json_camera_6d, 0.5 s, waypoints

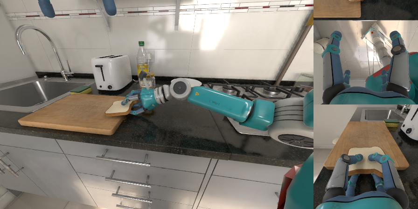R -117 0 427, -93 23 28, 34 26 91, 20, tips 0 -18 123, 17 0 123, 0 16 123, -17 0 123. L -125 -120 115, 0 88 48, 80 -29 53, 126, tips 0 73 123, 73 0 123, 0 -73 123, -73 0 123. Camera 255, 0 -88 -48
{"right": {"position": [-0.117, 0.000, 0.427], "rotation": [-0.136, -0.939, 0.316, 0.335, 0.256, 0.907], "gripper": 0.020, "thumb": [0.000, -0.018, 0.123], "index": [0.017, 0.000, 0.123], "middle": [0.000, 0.016, 0.123], "ring": [-0.017, 0.000, 0.123]}, "left": {"position": [-0.125, -0.120, 0.115], "rotation": [-0.600, -0.385, 0.701, 0.800, -0.289, 0.525], "gripper": 0.126, "thumb": [0.000, 0.073, 0.123], "index": [0.073, 0.000, 0.123], "middle": [0.000, -0.073, 0.123], "ring": [-0.073, 0.000, 0.123]}}

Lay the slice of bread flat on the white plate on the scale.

{"right": {"position": [-0.123, -0.066, 0.394], "rotation": [-0.067, -0.952, 0.299, 0.268, 0.271, 0.924], "gripper": 0.019, "thumb": [0.000, -0.017, 0.123], "index": [0.017, 0.000, 0.122], "middle": [0.000, 0.015, 0.123], "ring": [-0.015, 0.000, 0.123]}, "left": {"position": [-0.126, -0.120, 0.115], "rotation": [-0.600, -0.386, 0.701, 0.800, -0.289, 0.526], "gripper": 0.126, "thumb": [0.000, 0.073, 0.123], "index": [0.073, 0.000, 0.123], "middle": [0.000, -0.073, 0.123], "ring": [-0.073, 0.000, 0.123]}}
